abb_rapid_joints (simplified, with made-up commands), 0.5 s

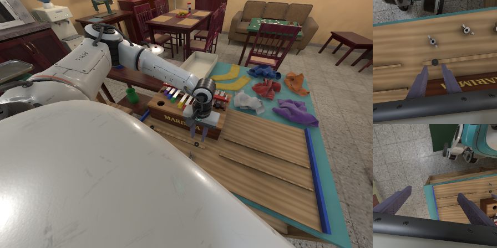R joints 5 136 27 104 -36 103 -151, 304 -318 497, 0 0 -100, 0 100 0, 128. L joints 93 51 -112 116 -97 72 -95, 395 219 91, 0 0 -100, -33 94 0, 38. Torso joints 379. Base. Head 42 52. Camera 126 50 582, 46 41 -78, 67 -74 0
T_ROB_R: MoveAbsJ [5.4,135.9,27.0,103.6,-36.1,102.7,-150.5], v10, fine, tool0;
T_ROB_R: g_MoveTo 128.0;
T_ROB_L: MoveAbsJ [92.8,50.7,-111.8,115.7,-97.4,71.6,-94.8], v10, fine, tool0;
T_ROB_L: g_MoveTo 37.7;
Set_torso [379.4];
Set_base [0.0,0.0,0.0];
Set_head [41.9,51.6];

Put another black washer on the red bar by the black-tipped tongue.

T_ROB_R: MoveAbsJ [5.4,135.8,27.0,103.7,-36.2,102.6,-150.4], v10, fine, tool0;
T_ROB_L: MoveAbsJ [91.4,50.2,-112.8,115.6,-98.8,70.1,-95.5], v30, fine, tool0;
Set_head [41.8,51.6];
